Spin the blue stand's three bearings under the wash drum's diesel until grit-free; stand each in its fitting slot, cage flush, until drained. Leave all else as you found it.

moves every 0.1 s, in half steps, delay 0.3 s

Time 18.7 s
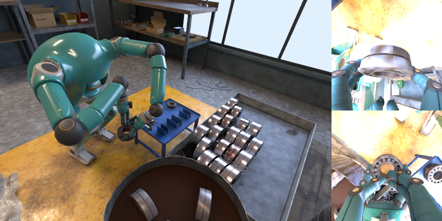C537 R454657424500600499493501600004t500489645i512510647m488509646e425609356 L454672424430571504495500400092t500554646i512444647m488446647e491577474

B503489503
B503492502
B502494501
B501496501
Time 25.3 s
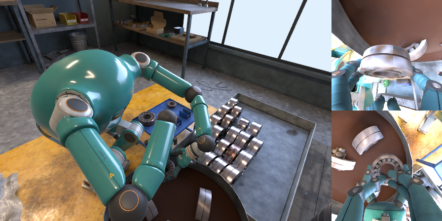C537 R507667370500600500482500598004t500489645i512510647m488509646e482615300 L508681370429571496507501400092t500554646i512444647m488446647e540624445

R500606500 L500588500
R500606500 L502586499
R500604500e484542514 L503582501t500451488i500543494m500541494
R500598500e486538515 L502576499
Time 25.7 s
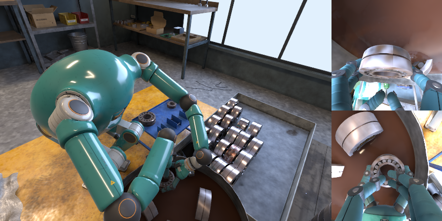C537 R507688370499600500481500598004t500489645i512510647m488509646e478627302 L508699370429570495507501400092t500554646i512444647m488446647e533634440

R501588502e487538517 L502566499
R498576501e489534517 L502554499
R500556500 L504536499
R500538500 L502520499
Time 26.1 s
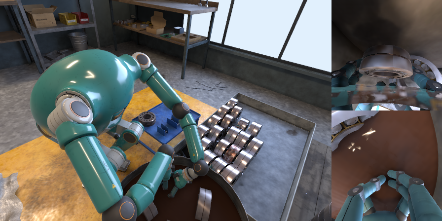C537 R507712370500600500481500598004t500489645i512510647m488509646e474636306 L508720370429570495507501400092t500554645i512444647m488446647e523641431

R500520500
L503498501
hold
hold
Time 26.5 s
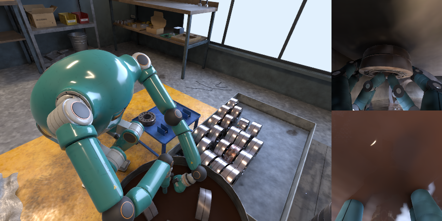C537 R507722370500600500481500598004t500489645i512510647m488509646e473640308 L508726370429570495507501400092t500554645i512444647m488446647e516642424

R500500500500506500500
R500504500500538500500
R500508500500572500500
R498510501500586500500
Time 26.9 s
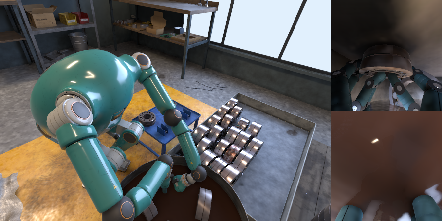C537 R507722370500600500482500598004t500489645i512510647m488509646e473640308 L508726370429571495507501400092t500554645i512444647m488446647e516642425

R498508501500590500500
R500508500500590500500t500499501
R500508500500590500500i500502500 L501494497
R499508498500584500500t500497501m500502501
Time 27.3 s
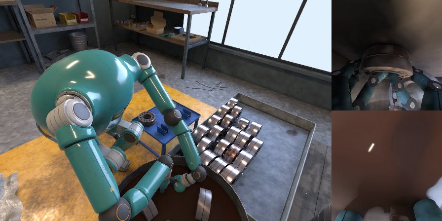C537 R507723370500600500534500594002t500490645i512508646m488509646e467647310 L508726370429571495507501400092t500554645i512444647m488446647e516642425

R499510498500528500500i500503500
R499510498500458500500t500496501i500504501m500504502
R497510499498420501500t500495502i500505502m500505502
R498510501498410501500i500505502m500507503
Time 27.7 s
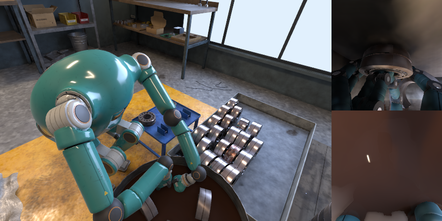C537 R507724371500600501580499560000t500491645i512507645m488507645e462652312 L508726370429571496507501400092t500554645i512444647m488446647e515642424

R498510501498406501500t500494502i500506502m500508503
R497512499498406501500t500494502m500510503
R496512499498406501500t500493502i500507503m500511504
R496512499498408501500m500512504
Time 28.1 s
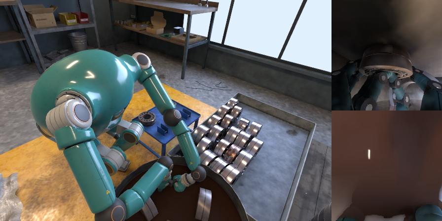C537 R508724370501600501538499593000t500491645i512507645m488505645e468646310 L508727370429571495507501400092t500553645i512444647m488446647e516642425

R496512499499408503500t500492503i500508503m500512504
R496512499499406503500t500491503m500513504
R495512498498406501500i500508503m500514505
R495512498498406501500t500490504
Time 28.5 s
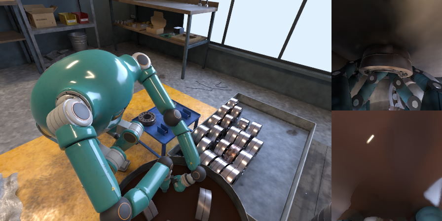C537 R508724371501600501463499593000t500492644i512508646m488506645e473641308 L508727370429571495508500400092t500554645i512444647m488446647e515642425

R493512498496406501500t500489504i500509503m500514505
R492512496496408499500t500488504m500514504
R492514496498442501500t500487504m500515504
R494514496498512501500i500509503
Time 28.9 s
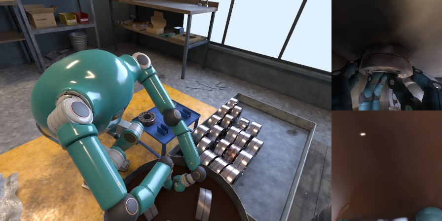C537 R508724371500600502417499556000t500492644i512509646m488507646e478635309 L508727370430571495508501400092t500554645i512444647m488446647e515642424

R494514496498564501500t500486504m500516504
R494514496500586500500t500485504
R494514496500590500500i500510503m500516504
R494512496498590501500t500484505
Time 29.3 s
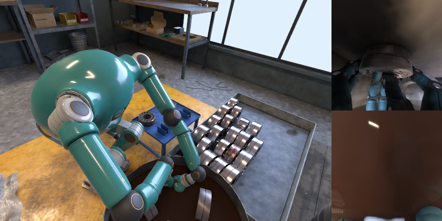C537 R508724371500600501409500542000t500492644i512509646m488508646e478635309 L507727370429571495507501400092t500554645i512444647m488446647e515642424

R495512498499590503500t500483505m500516504
R496514499500578500500t500482506m500517504
R496514499500546500500
Rt500481505m500518504
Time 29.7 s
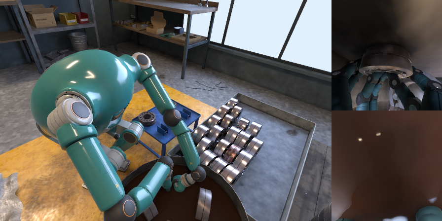C537 R508724371500600500454500589000t500492644i512509647m488508646e472642309 L508727370429571496507501400092t500554645i512444647m488446647e515642424

Rt500481505i500511502
Rt500480505m500519504
R495514498500514500500i500511503
R495514498501560502500t500479505m500520505
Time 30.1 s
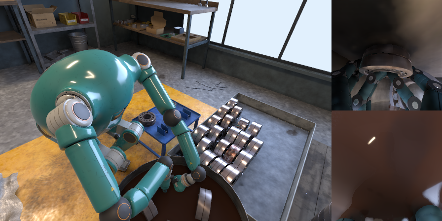C537 R508724371500600501482499598000t500492645i512509647m488508646e470644309 L508727371430571496507501400092t500554645i512444647m488446647e515642424

R497514499499600503500i500512504m500521505
R497514499499616503500t500479505e466538518
R497514499500618500500t500479505i500513504e464538519
R497514499500618500500t500478505m500522506
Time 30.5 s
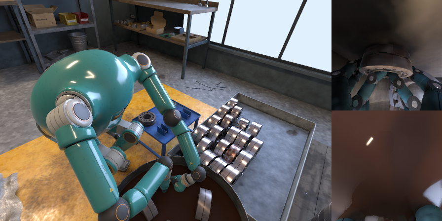C537 R507724371500600501512499599000t500491645i512509646m488507645e466648310 L508727370430571496507501400092t500554645i512444647m488446647e515642424

R497514499501590502500m500523506
R499514498499502503500i500514504
R499514498498420501500t500478505m500524506
R499514498498386501500i500515504
